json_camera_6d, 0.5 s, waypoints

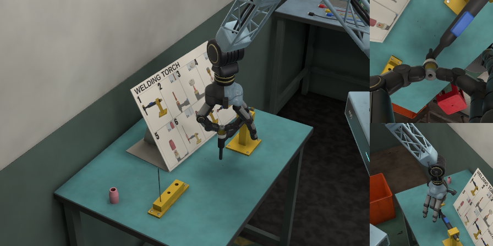R 116 21 1763, 1 82 58, 100 -3 3, 13, tips 0 -21 157, 30 95 177, 0 16 159, -30 95 176. Camera 1196, 0 -82 -57
{"arm": {"position": [0.116, 0.021, 1.763], "rotation": [-0.039, -0.575, 0.817, 0.999, -0.027, 0.029], "gripper": 0.013, "thumb": [0.000, -0.021, 0.157], "index": [0.030, 0.095, 0.177], "middle": [0.000, 0.016, 0.159], "ring": [-0.030, 0.095, 0.176]}}

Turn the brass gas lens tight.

{"arm": {"position": [0.116, 0.021, 1.762], "rotation": [0.391, -0.530, 0.752, 0.920, 0.222, -0.322], "gripper": 0.000, "thumb": [0.000, -0.006, 0.149], "index": [0.030, 0.095, 0.177], "middle": [0.000, -0.008, 0.144], "ring": [-0.030, 0.095, 0.175]}}
